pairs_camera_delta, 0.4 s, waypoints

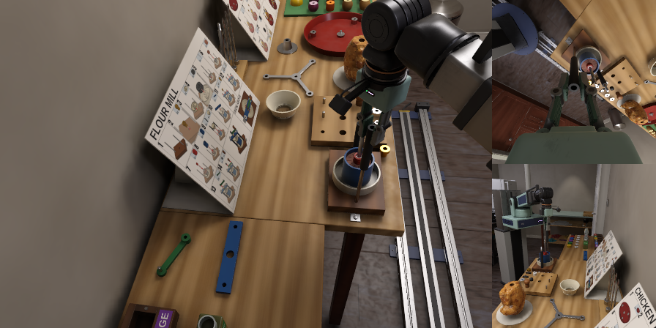R 237 -60 698, 11 64 76, -57 -58 58, 18. Camera 779, -11 -64 -76

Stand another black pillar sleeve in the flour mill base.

position x=+7 y=+50 z=+59 rotation rx=+0.0 ry=+0.0 rz=+0.0 grip=-8
